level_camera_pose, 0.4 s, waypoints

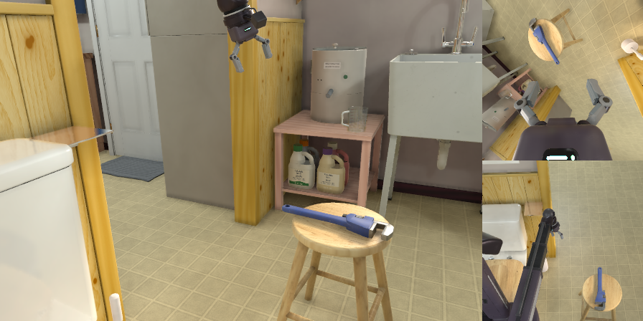R 31 71 894, 32 94 12, -83 34 -45, 70. Camera 1120, -1 32 95, 100 3 0
R508518474532594512417534455070

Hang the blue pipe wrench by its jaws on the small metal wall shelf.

R529515499547588510445538425070
